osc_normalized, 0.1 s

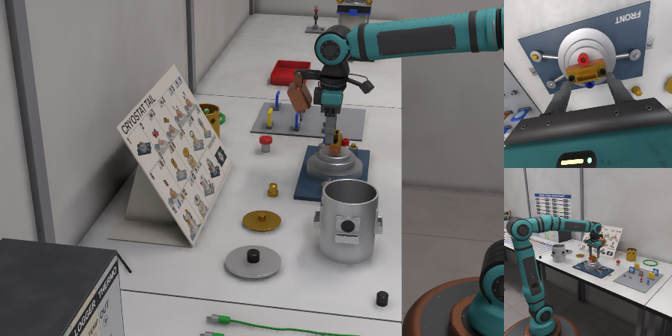R 466 -251 110, 0 1 -100, 35 94 1, 66. Camera 954 1374 827, -16 -89 -44, -99 17 1

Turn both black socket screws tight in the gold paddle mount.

[-0.030, 0.028, -0.001, 0.000, 0.000, 0.001, -0.20]
